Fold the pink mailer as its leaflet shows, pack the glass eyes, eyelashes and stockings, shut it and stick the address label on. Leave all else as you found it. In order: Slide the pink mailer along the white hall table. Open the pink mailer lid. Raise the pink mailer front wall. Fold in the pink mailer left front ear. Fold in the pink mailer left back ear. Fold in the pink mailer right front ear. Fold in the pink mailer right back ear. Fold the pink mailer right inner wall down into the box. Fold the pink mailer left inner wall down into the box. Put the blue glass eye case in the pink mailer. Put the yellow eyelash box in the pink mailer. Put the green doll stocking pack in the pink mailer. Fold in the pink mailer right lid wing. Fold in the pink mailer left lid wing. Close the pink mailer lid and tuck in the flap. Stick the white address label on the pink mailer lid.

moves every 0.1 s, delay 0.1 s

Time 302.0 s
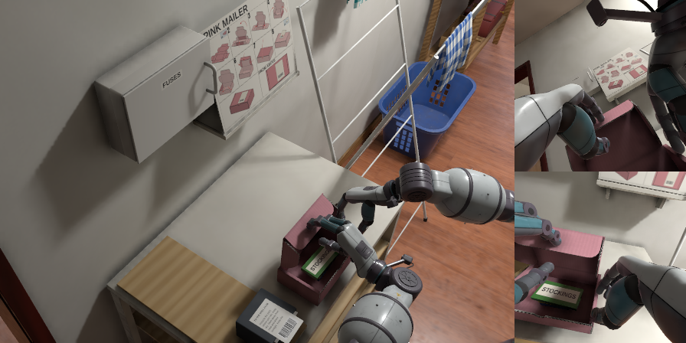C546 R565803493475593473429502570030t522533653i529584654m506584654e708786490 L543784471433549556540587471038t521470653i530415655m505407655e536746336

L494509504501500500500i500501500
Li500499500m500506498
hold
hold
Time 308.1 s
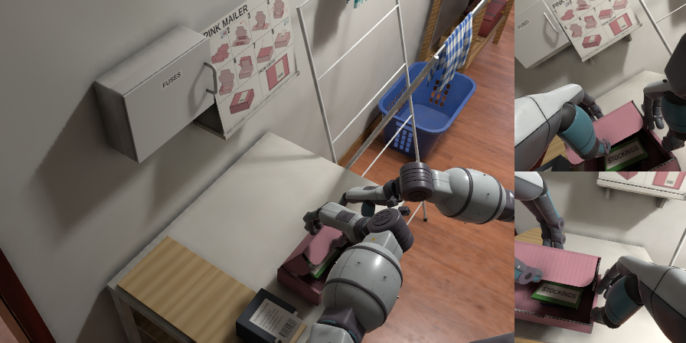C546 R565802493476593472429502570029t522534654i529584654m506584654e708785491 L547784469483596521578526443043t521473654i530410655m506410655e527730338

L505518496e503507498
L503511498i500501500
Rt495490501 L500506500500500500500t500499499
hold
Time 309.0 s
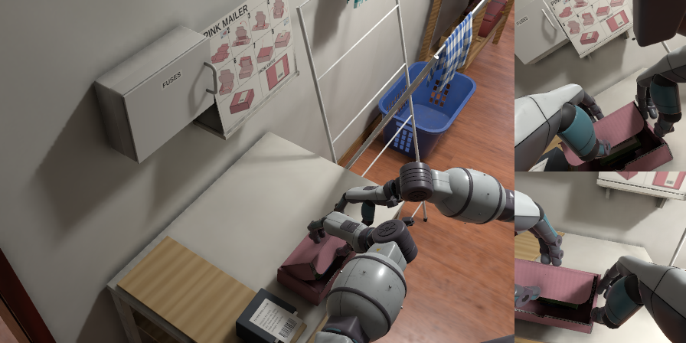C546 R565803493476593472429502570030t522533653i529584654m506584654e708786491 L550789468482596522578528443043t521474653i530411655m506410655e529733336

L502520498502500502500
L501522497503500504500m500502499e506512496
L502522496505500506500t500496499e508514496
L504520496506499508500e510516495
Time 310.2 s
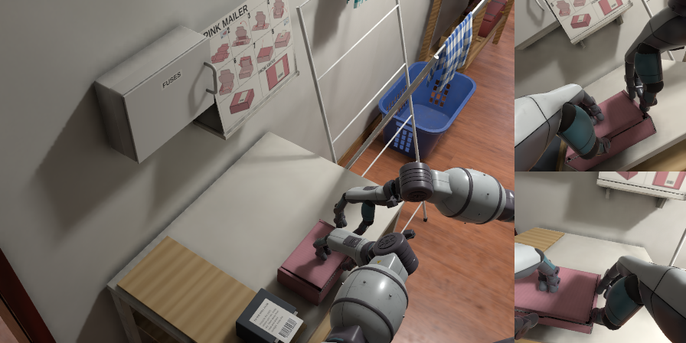C546 R565803493476593473429502570030t522533653i529584654m506584654e708785490 L555802463491598515580516442039t522471653i530411655m507412655e532738335

L504505496492500489500e495492505
L504507497494500491500t500501500m500501500
L503507498496500494500m500499500
L502506499498500497500
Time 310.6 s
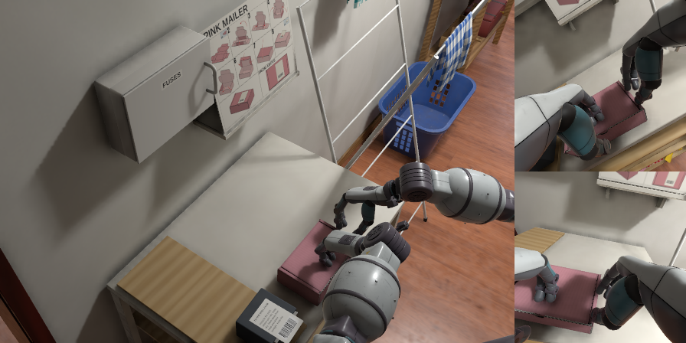C546 R565803493476593472429502570030t522533653i529584654m506584654e708785490 L558804461506600505581498441040t521473653i530410655m506414654e530735337

Rt494492501 Li500501500m500498501
L501506499499500499500i500502500
Lm500498501
Rt494492502 Li500503499
R500510498t497495501i500499500m500499500 L500505500t500498500m500500501
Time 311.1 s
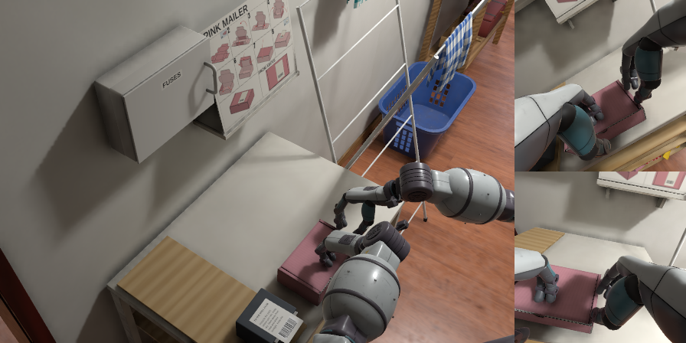C546 R565803493476593472429502570030t522533653i529584654m506584654e708785490 L558804461506600504581497441042t521473653i530409655m506412654e530735337

R500503498t499501501i500496501m500496501 L500498499t500495500i500506500m500504501
R499492499t499503500i500493500 L499489498m500503501
R496478499502497500500t499503500i500495500m500495500 L496476496500500500500t500496500i500504500m500505500
R491468500504493500500t500505500i500494500m500494500 L495468492501500502500t500496500i500505500m500504500e493482491
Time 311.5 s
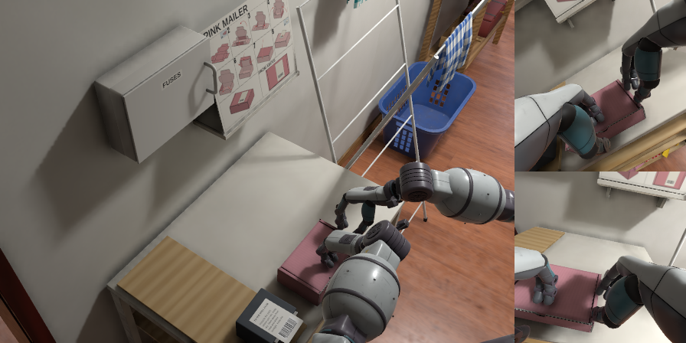C546 R565802492476593473429502570025t521535653i529580655m506581655e708786491 L559802460507600503581496441034t522469653i530414655m506415655e529735336

R484475501507486499500t500504500 L495474484503499504500t500495499i500504499m500502499e496484482
R475485501509479498500t500504500m500497500 L493484476505499508500t499500500i500501500m500501500e500491471
R468490502510474498500t500505499i500496499m500498499 L489492466508499513500t500499500i500501500m500501500e505496457
R465492502511471498500t500502500i501500500m500499500 L487497457510499516500t501491498i500506499m500504499e510498446
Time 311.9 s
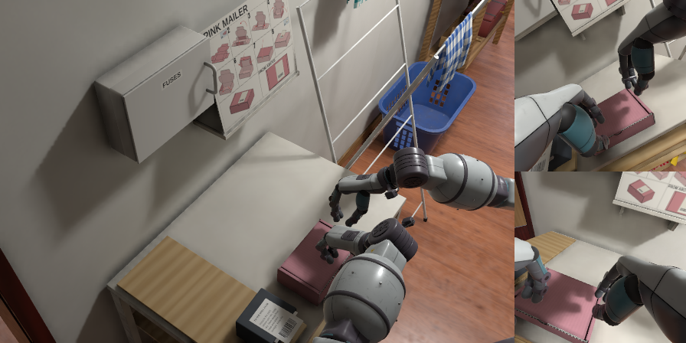C546 R558790493482596478416497554014t521540653i529574655m506575655e698780500 L556790454499600508581505442026t522465653i530418654m506418654e528729328

R466493501512472498500 L486498449513499519500t500500501i500500501m500501500e516498436
R469493501511474498500 L485497444514498522500t500502501i500499501e522495431
R477496500508480498500i500501500 L484498442515498523500e526492432
R484496501505486499500 L484498443515498523500e527488437
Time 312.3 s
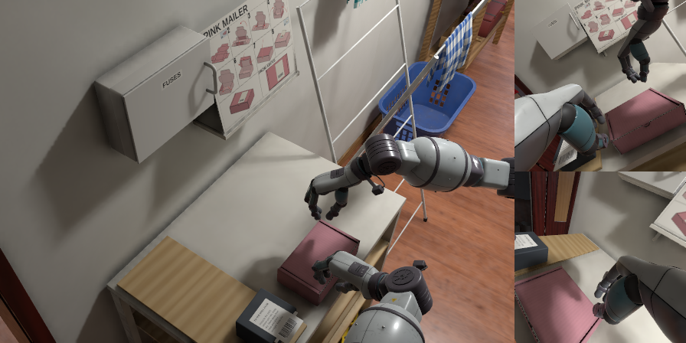C546 R544787494493599491401495515011t521542653i530574655m506574655e682770512 L548788434472593525576538447023t522463653i530419655m506420654e534727302

R493502500502493500500 L485501445514499522500e526488446
R497499501 L485499449513499521500e523487455
R500502501500500500500 L487504458511499517500e517492470
L488509470508499513500
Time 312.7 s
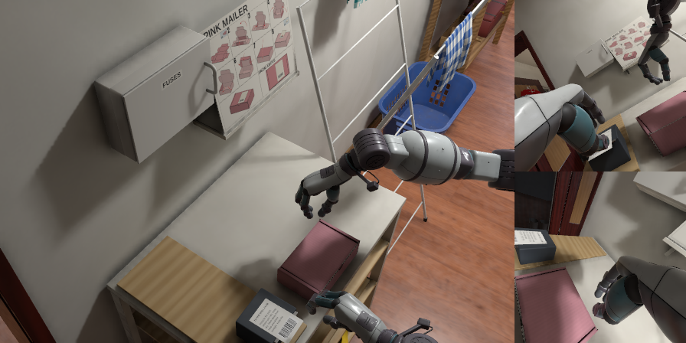C546 R540786494494600495400494502012t521542653i530574655m506574655e677766514 L540785411444571542560570461025t522465654i530419655m506419654e545721279

L488517485505499508500
L489524497503500504500
L491525503
L493521503
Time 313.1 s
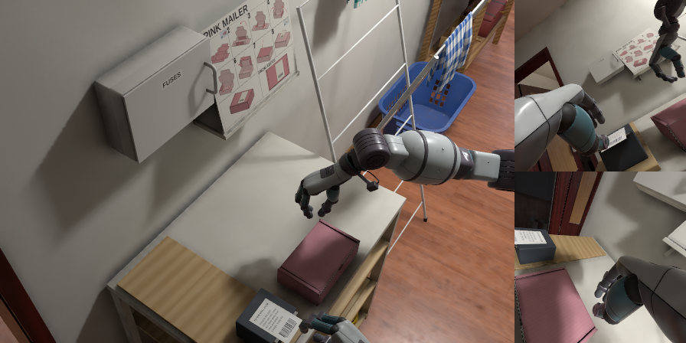C546 R539786494494600495400494502012t521542653i530574655m506574655e676766514 L534791404435559547550581468025t522465654i530419655m506419654e548722275

L497513502
hold
hold
hold
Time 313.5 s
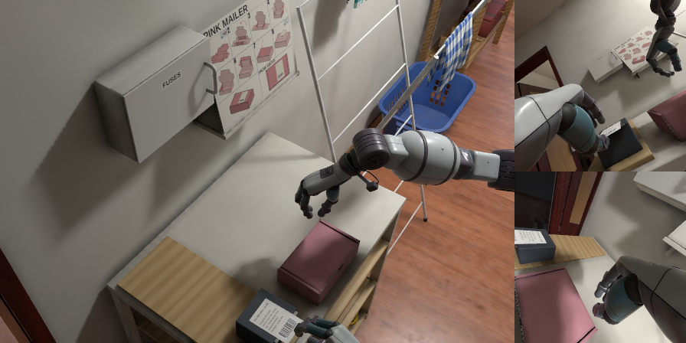C546 R539786494494600495400495502012t521542653i530574655m506574655e676766514 L533796405435559548549581468025t522465654i530419655m506419654e548726278

hold
hold
R501501499
L501500499
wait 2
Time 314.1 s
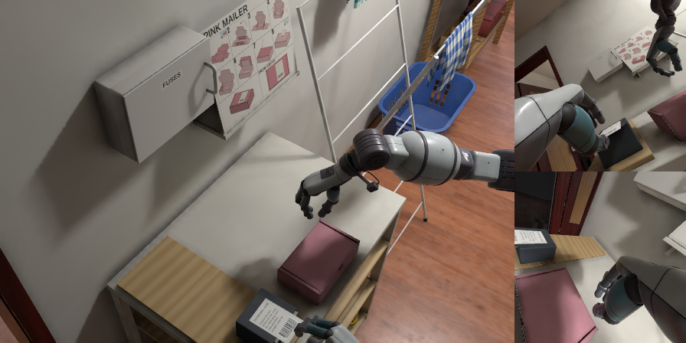C546 R540786494495600495400495502012t521542653i530574655m506574655e677766514 L533796405435559547550581468025t522465654i530419655m506419654e548725277

hold
L496505504500499500500
L492510507
L489511509e495506512
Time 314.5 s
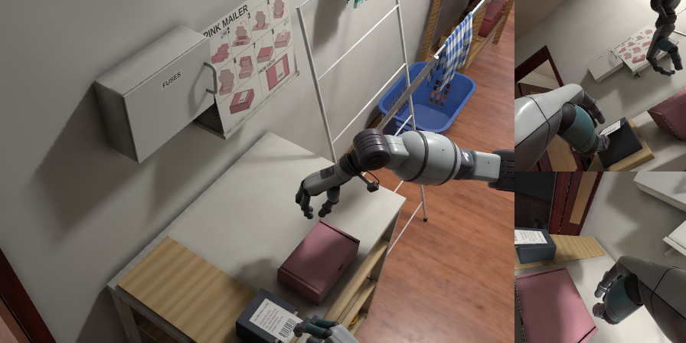C546 R540786494494600495400495502012t521542653i530574655m506574655e677766514 L532797405434559547550581468025t522465654i530419655m506419654e548726278

L488510510
L488507508
L491505506
L493502505
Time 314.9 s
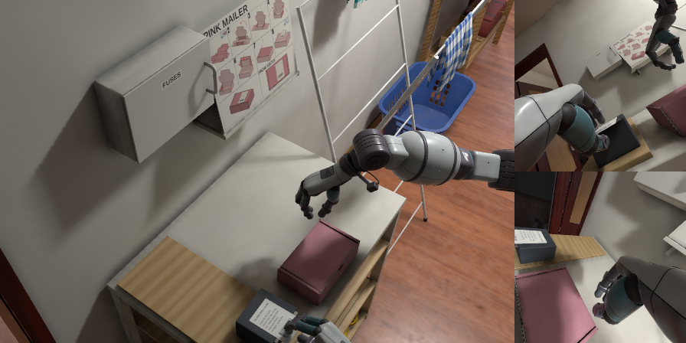C546 R540786494495600495400495502012t521542653i530574655m506574655e677766514 L526801409434559547550581468025t522465654i530419655m506419654e546729282

L494502504
L496501502
hold
hold
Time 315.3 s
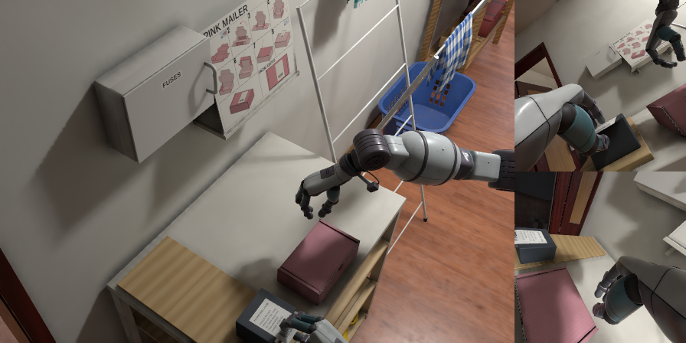C546 R540786494495600495400495502012t521542653i530574655m506574655e677766514 L524802411434559547550581468025t522465654i530419655m506419654e546729284

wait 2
Lt500497499i500503499m500501500
Lt500494499i500507499m500504500
Lt500494500i500506500m500505500
Li500504500m500505500
Lt500497500i500504500m500505500
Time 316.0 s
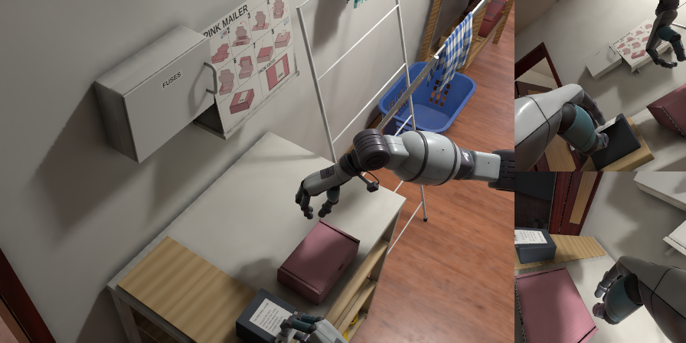C546 R540786494495600495400495502012t521542653i530574655m506574655e677766514 L524802410434559547550581468016t522460653i530424654m506422654e546729283

Lt500496500i500505500m500505500
Lt500496500i500505500m500505500
Lt500496500i500505500m500505500
Lt499496500i500505500m500505500
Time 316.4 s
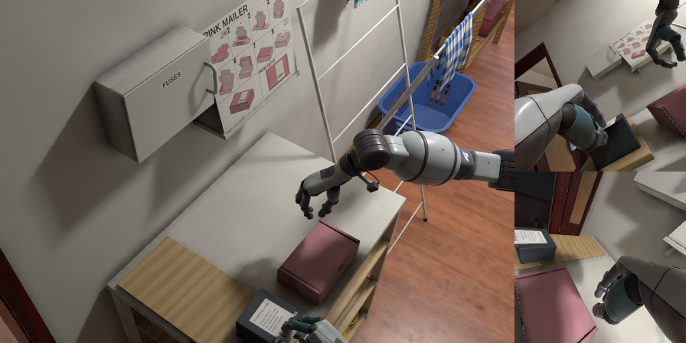C546 R540786494495600495400495502012t521542653i530574655m506574655e677766514 L524802410434559547550581468006t522456653i530430655m506429654e546729283

Lt500495500i500500499m500500499
Lt500495498i500504498m500503498
Lt500493497i500505498
L499500501i500506499m500504499
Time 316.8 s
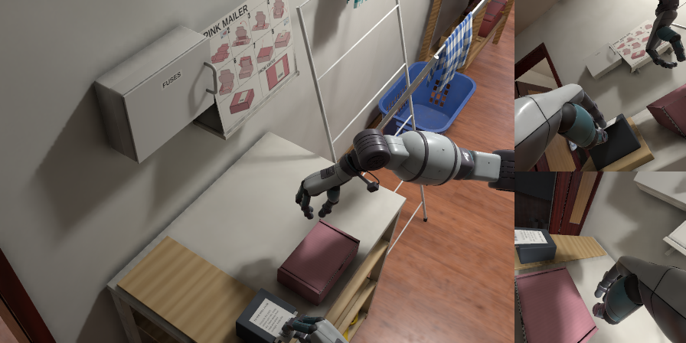C546 R540786494495600495400495502012t521542653i530574655m506574655e677766514 L525802410434559547550581468004t522454654i530431654m506429655e546729283

L501499500
L502496499500500500500
L503493498t501494499i499505498m500503499
L504490497t501494499i499506498
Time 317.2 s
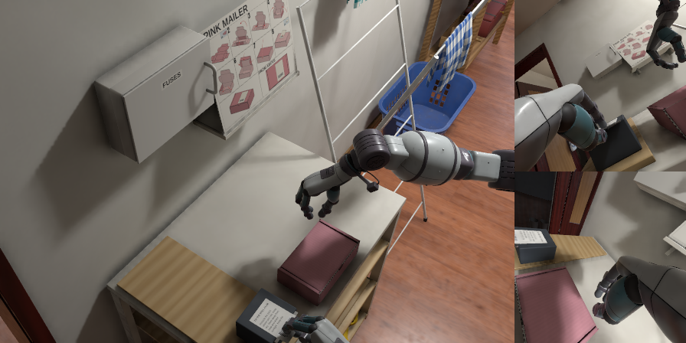C546 R540786494495600495400495502012t521542653i530574655m506574655e677766514 L525801410434559547550581468001t521453653i530432655m506431654e546729283

L506487497t500494498
L507485497t500493498i500507498m500502499
L506482496t500493498m500503499
L506478495t501492498i500506498e500487492
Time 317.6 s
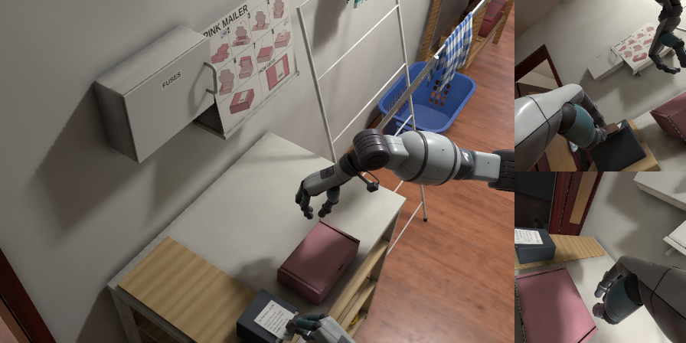C546 R540786494495600495400495502012t521542653i530574655m506574655e677766514 L527795409434559547550581468000t522451652i529435654m506432654e546726280

L506476496t501490497i500507497m500504499e500486492
L506477496t501489497e501487491
L507477496t501488496i500508497e502488491
L507477495t501487496i499509497m501505498
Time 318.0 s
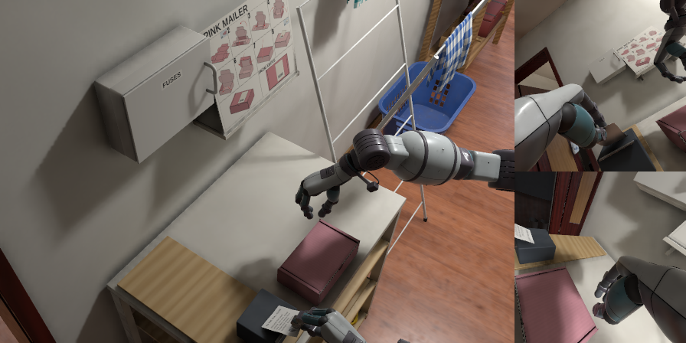C546 R540786494494600495400495502012t521542653i530574655m506574655e677766514 L529785407434559547550581468000t522451653i530435654m505433654e547720276

L507476495t501486495i499510496
L507478496
L506480496t501484494i500511495m500506497
L505484497
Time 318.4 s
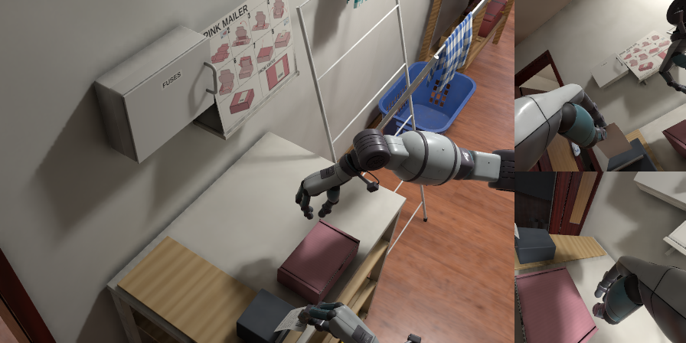C546 R540786494495600495400495502012t521542653i530574655m506574655e677766514 L532776405434559547550581468000t522451653i529436654m506433654e548715272

L502491498t501482493i499512495
L501497500
Lt502481493i499513495m501507497
Lt502480492i500514494
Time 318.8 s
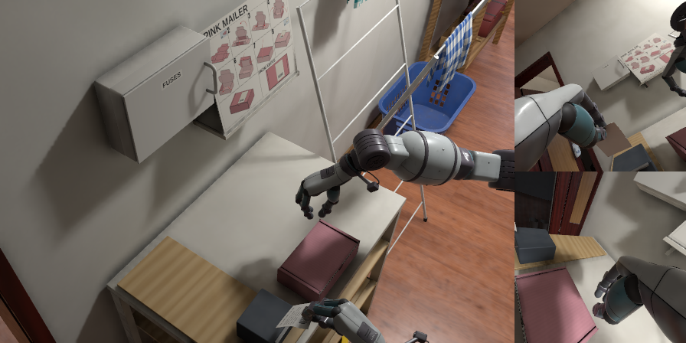C546 R540786494495600495400495502012t521542653i530574655m506574655e677766514 L534771404434559547550581468000t522450653i529436654m506434654e549713270

L500500501
L502501508501500501500t502478491i500515493
L504503517501500502500
L508506532502501504500t502477490i499516493m500508496e487528531
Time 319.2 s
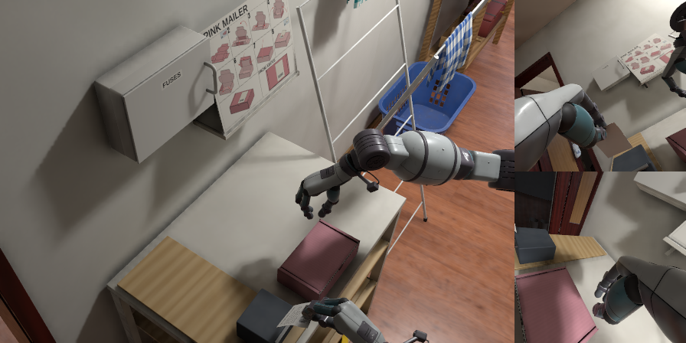C546 R540786494494600495400495502012t521542653i530574655m506574655e677766514 L534771406434558547549581469000t522450653i530436654m506434654e548714271

L511508546504502506500e485538544
L513510555505502506500e487545552
R500500501 L514510558505502506500e491545556
L516511557505502507500e495544558
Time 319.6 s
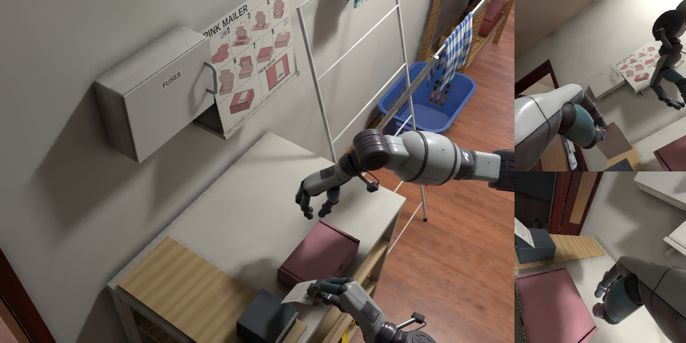C546 R540786494495600495400495502012t521542653i530574655m506574655e677766514 L538774424431550552542586472000t521450652i529436654m505434654e543730289

L518512556505502508500e499541558
L521517554505501507500e505540558
L522520553505501507500e510539558
L523522549505501507500e514536555
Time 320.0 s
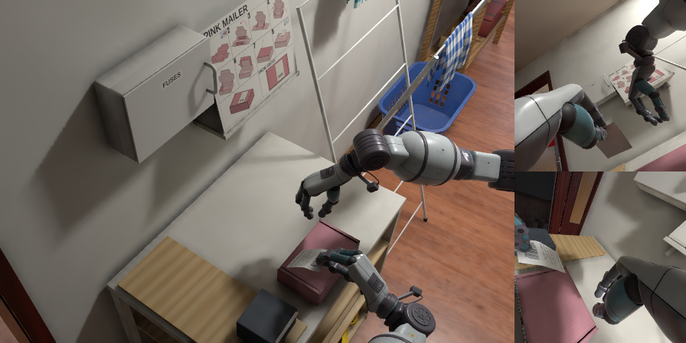C546 R540786494495600495400495502012t521542653i530574655m506574655e677766514 L545779449427538556532592478000t521450652i529436654m505434654e542748314

L521523543505500506500e516531549
L516515532504500505500e513521537
L510510519502500503500
L505506508
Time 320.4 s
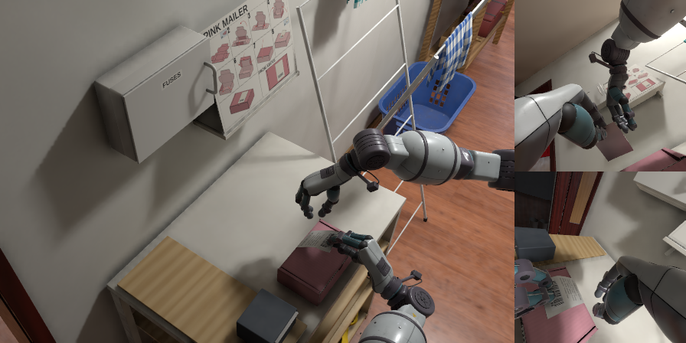C546 R540786494494600495400495502012t521542653i530574655m506574655e677766514 L554787468423527558522596485000t521450652i529436654m505434654e548762336

hold
hold
L500500500
L500500500500501500500
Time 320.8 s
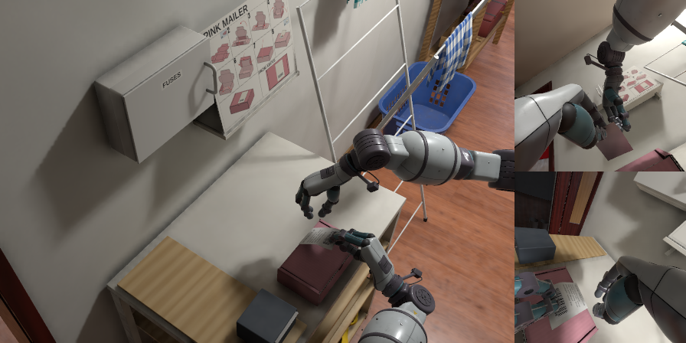C546 R540786494495600495400495502012t521542653i530574655m506574655e677766514 L555788470423526559521597486000t521450652i529436654m505434654e549763338

hold
R499502498499498499500 L499503500
R498505493499494498500 L499509501
R495509487499490497500 L499514500499500499500
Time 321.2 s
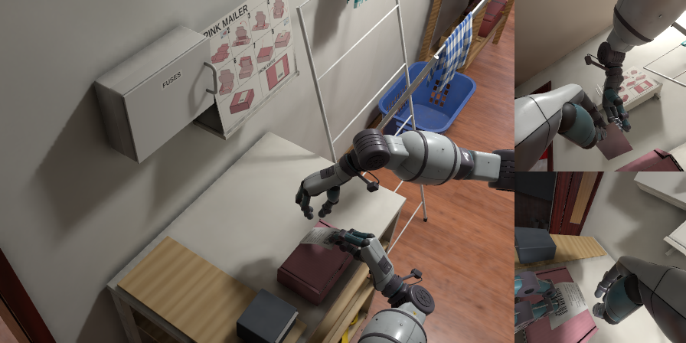C546 R540786494495600495400495501012t521542653i530574655m506574655e677766514 L555788470424526559521597485000t521450652i529436654m505434654e549763338

R493513482498485496500 L501515499499500498500
R493515481497484496500 L502513499498500497500e502502501
R495517483497486496500 L503511498497500496500
R498518488498491497500 L503510498496500495500
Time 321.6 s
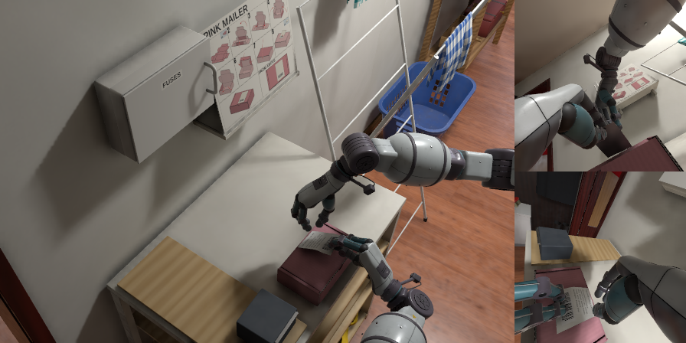C546 R538792487502600492402501482012t521542653i530574655m506574655e671765514 L555795470424529559524596484000t521450652i529436654m505434654e551765338

R500517493499496499500 L503509498495500494500
R502515496 L502507498495500494500
R502512498 L502505499496500495500
R502511499500500500500 L501503499498500496500
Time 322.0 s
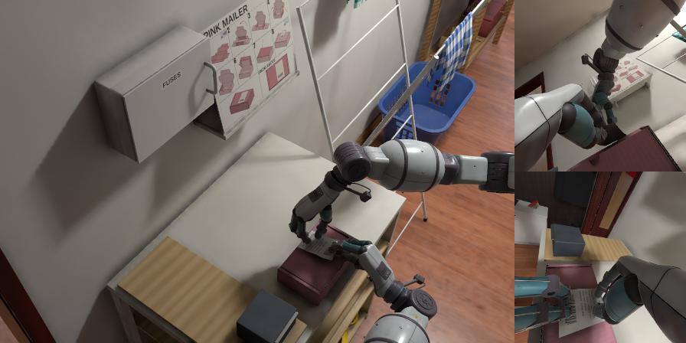C546 R538799483506599491404503473012t521542653i530574655m506574655e669766512 L556799469427539557532592478000t521450652i529436654m505434654e551765336

R501510499 L500502499499500498500
R501509500m500501500
R502511500
R503512500500500499500m500503502
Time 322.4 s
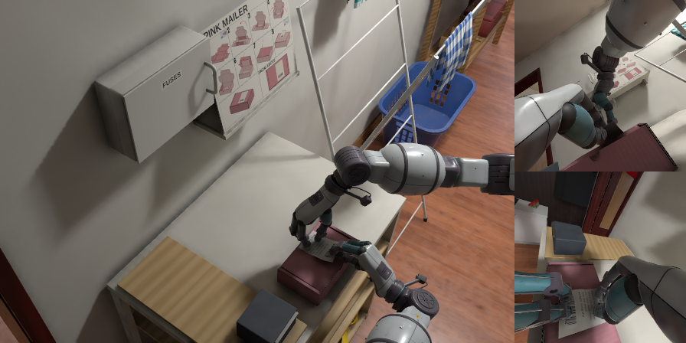C546 R537802483505600491404502473011t521542653i530574655m506572653e670767511 L557800469429542556535591476000t521450652i529435654m505435654e551765336

R503512500
R503513500m500505503
Rm500506504
hold
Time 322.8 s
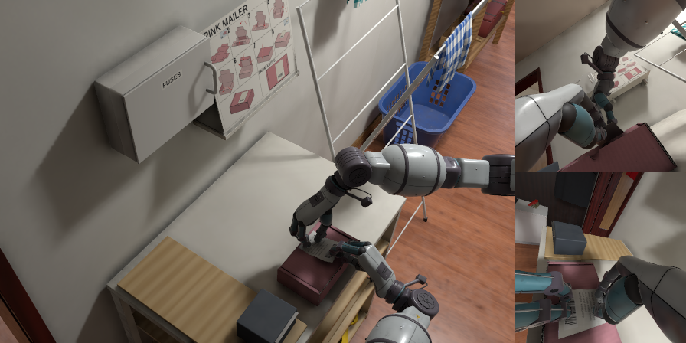C546 R537802482504600492404501473010t521542653i530573654m506571652e670767511 L557800469429542556535591476000t521450652i529435654m505435654e551765336

Ri499501501m499507505
Ri499502501m499508505 L499498501
Lt501488496i500509496m501503498
Rm500509506 Lt501500500i500501500m500501500
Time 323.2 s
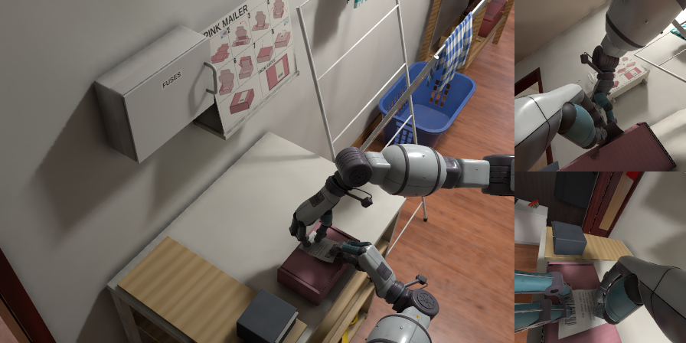C546 R537802482503600492404501473010t521542653i530573654m506571652e670767511 L557801469429542556535591476000t521450652i529435654m505435654e551765336

R503513501m500510506 Lt500501500i500499500m500499500
hold
Ri500502500m500511506 Lt500500499i500499500m500499500
Lt500501500i500499500m500498500
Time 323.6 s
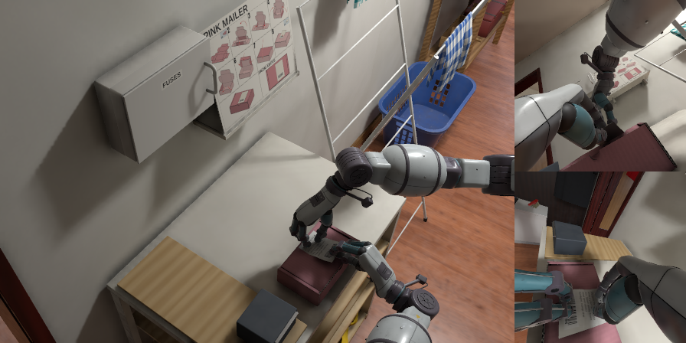C546 R538802482503600492404501473010t521542653i529574655m506572653e670767511 L557800469429542556535591476000t521452653i529434654m506434654e551765336

Rm500512507 Lt500504500i500495500m500495500
Ri501502501m500513507 Lt500508500i500492500m500492500
Lt500509500
Rm500514507 Lt500507500i501495500
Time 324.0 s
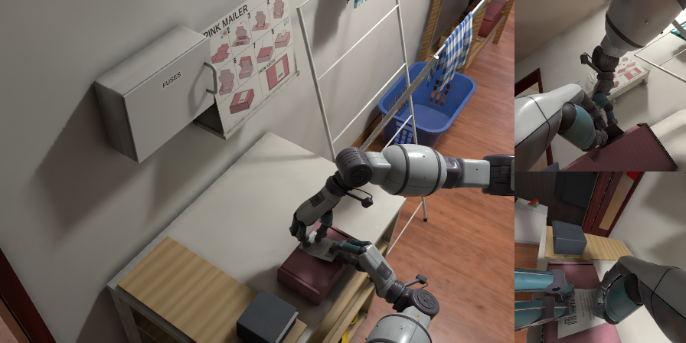C546 R538802482503600493404501473011t521542653i530575655m506572653e670767511 L557800469429542556535591476007t521457653i529430654m506429654e551765336

Lt500505500
Ri500501500m499515507 Lt500502500
hold
Rm499516508 Lt500499500
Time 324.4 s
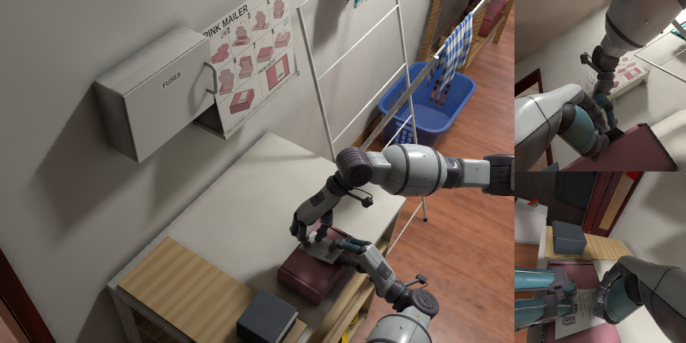C546 R538802482503600493404501473011t521542653i530575655m506572653e671767511 L557800469429542556535591476019t521464653i530425654m505425654e551765336

Rm499516508
Ri500499500 Lt500498500
Rm499517508 Lt500497500
hold
Rm499518508 Lt500497500
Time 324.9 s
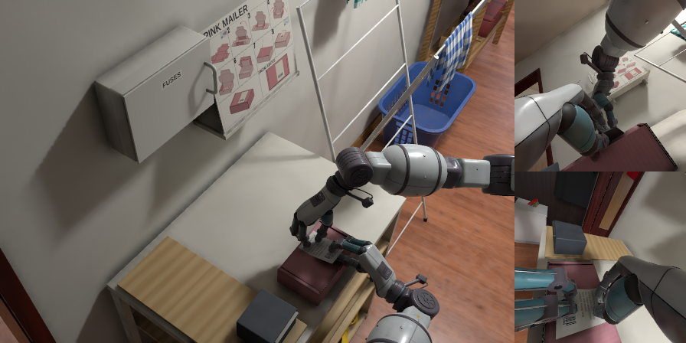C546 R538802482503600493404501473011t521542653i530575655m506572653e671767511 L557800469428542556535591476018t521463653i530425654m505425654e551765336

L498501502
Rm499519508
hold
hold
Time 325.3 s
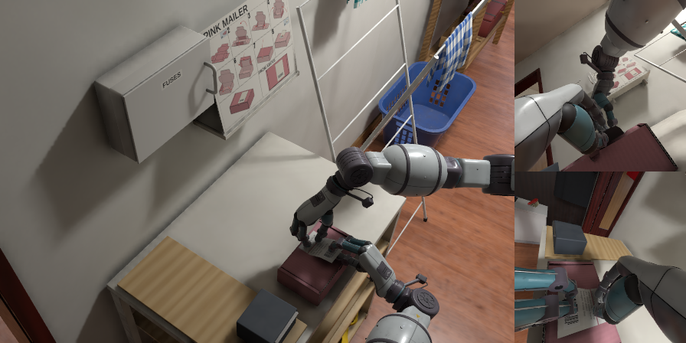C546 R538802482503600493404501473011t521542653i530574655m506573654e671767511 L557800469428542556535591476015t521460653i530425654m505425654e551765336

Rm499520508 L498501501t501500501
L498500501499500499500
L497500502498500498500
Rm499521509 L496500503497500496500
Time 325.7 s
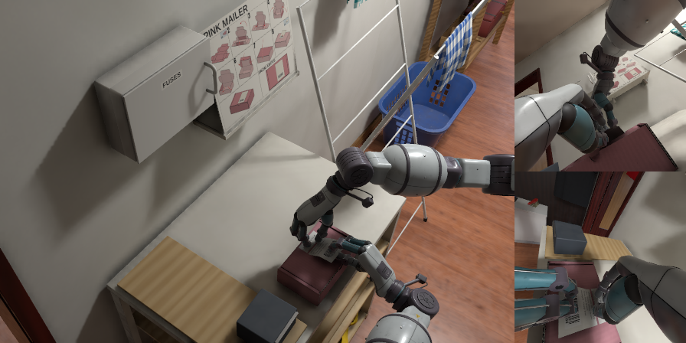C546 R538802482503600493404501473011t521542653i530574655m506573654e671767511 L557800469429543556535590475015t521460654i530425654m505425654e551765336

L495499503495500493500t500501500e494494500
L494498503494499491500e492492499
Rm499522508 L493498504493499490500
L493499505492500490500
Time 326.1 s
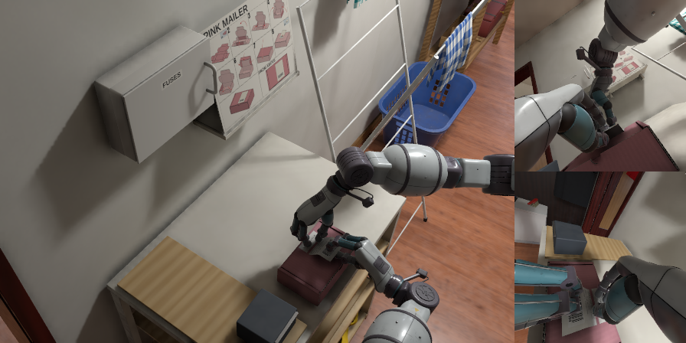C546 R538802482503600493404501473011t521542653i530574655m506573654e671767511 L556799469433553552543585470015t522460654i530425654m505425654e549763335

L493499504492500490500t499500499
L494500503493500490500
Rm499522508 L495501503493500490500e492491500
L495501503493500490500
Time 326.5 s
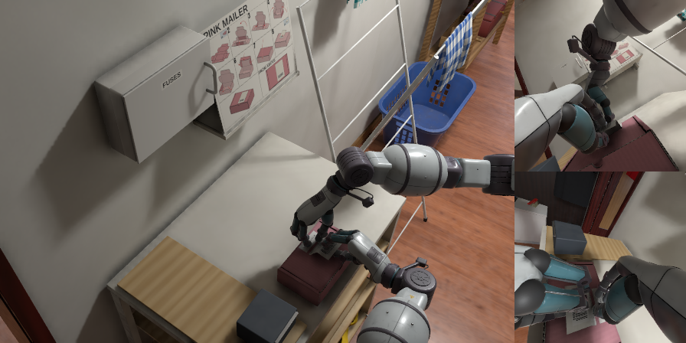C546 R538802482503600493404501473011t521542653i530574655m506573654e671767511 L554799471442567545555574461015t522460653i530425654m505425654e547760335

Rm499523508 L496500503494500491500
L498502501495500493500
L500502499496500495500t500494499i500503499m500501500
L501502499
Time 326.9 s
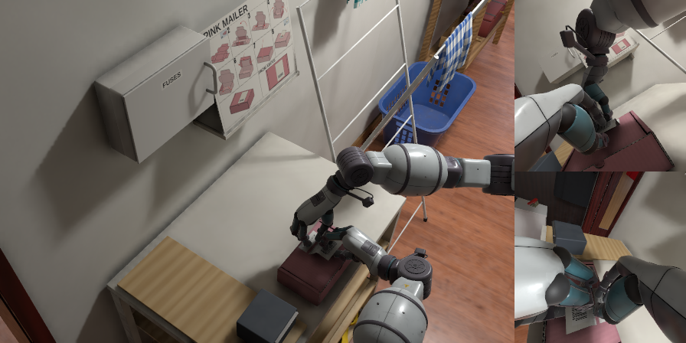C546 R538802483503600493404501473012t521542653i530574655m506574654e671767511 L554799471451578539564563455016t522462653i530425654m505425654e544757335

L501502499499500499500
L502502498499500499500
L502502498499500498500t500497499
L501502499t499503501i500497501m500499500
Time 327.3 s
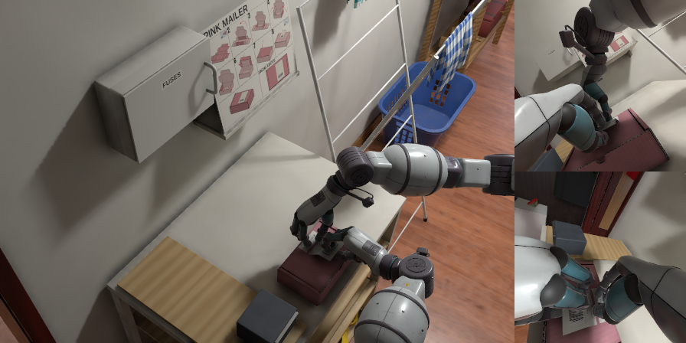C546 R538802483503600493404501473012t521542653i530574655m506574654e671767511 L555800470453580537565560454010t522456652i530427653m505425654e544757334

Rm499523508 L501502499t499504501
Lt498505502i500498501m500499501
Lt498504501
hold
